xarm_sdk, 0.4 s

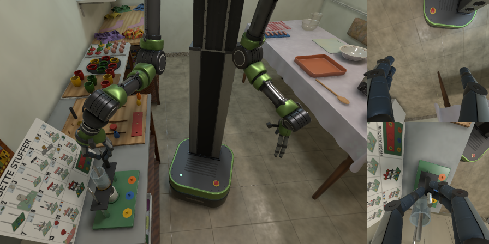R 561 -302 201, -4 -1 -100, -63 78 2, 8, tips 0 -13 145, 12 11 148, -12 11 147. L 170 390 24, 0 0 -100, -100 0 0, 126, tips 0 75 145, 12 -74 147, -12 -74 147. Base. Camera 906 117 809, -68 -20 -70, -26 96 -2
right.set_servo_cartesian([561.0, -302.3, 201.4, 179.1, -2.1, -141.2])
right.set_gripper_position(51)
right.move_thumb(0.0, -13.4, 145.0)
right.move_index(11.5, 11.1, 147.5)
right.move_middle(-11.5, 11.4, 146.5)
left.set_servo_cartesian([170.2, 390.0, 24.1, -179.9, -0.1, -89.8])
left.set_gripper_position(850)
left.move_thumb(0.0, 75.2, 145.4)
left.move_index(11.5, -74.1, 146.5)
left.move_middle(-11.5, -74.1, 146.5)
base.move(0.0, 0.0, 0.0)

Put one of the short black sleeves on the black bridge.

right.set_servo_cartesian([561.2, -302.6, 200.6, 179.1, -2.0, -141.2])
right.set_gripper_position(139)
right.move_thumb(0.0, -19.5, 145.0)
right.move_index(11.5, 19.4, 146.8)
right.move_middle(-11.5, 18.6, 146.3)
left.set_servo_cartesian([170.3, 390.1, 24.0, -179.9, -0.1, -89.8])
base.move(0.2, -0.1, 0.0)
